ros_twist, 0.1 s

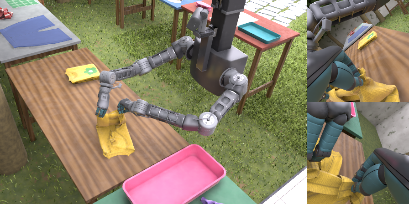R 731 -93 168, 24 -10 -97, 46 89 2, 0, tips 15 37 125, 21 53 126, 5 52 127, -13 47 121. L 601 -61 166, 13 -33 -94, -8 94 -34, 0, tips 16 -46 124, 16 -61 124, 4 -49 126, -12 -50 122. Base. Camera 1201 1122 1335, -43 -64 -63, -85 52 6

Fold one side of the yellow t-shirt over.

right_twist: {linear: {x: 0.033, y: 0.117, z: -0.069}, angular: {x: 0.04, y: -0.11, z: 0.00}}
right_gripper: {position: 0.000}
right_thumb: {thumb_x: 0.000, thumb_y: 0.000, thumb_z: 0.000}
right_index: {index_x: 0.000, index_y: 0.000, index_z: 0.000}
right_middle: {middle_x: 0.000, middle_y: 0.000, middle_z: 0.000}
right_ring: {ring_x: 0.000, ring_y: 0.000, ring_z: 0.000}
left_twist: {linear: {x: 0.031, y: 0.117, z: -0.064}, angular: {x: -0.12, y: 0.05, z: 0.06}}
left_gripper: {position: 0.000}
left_thumb: {thumb_x: 0.000, thumb_y: 0.000, thumb_z: 0.000}
left_index: {index_x: 0.000, index_y: 0.000, index_z: 0.000}
left_middle: {middle_x: 0.000, middle_y: 0.000, middle_z: 0.000}
left_ring: {ring_x: 0.000, ring_y: 0.000, ring_z: 0.000}
cmd_vel: {linear: {x: 0.000, y: 0.000}, angular: {z: 0.00}}
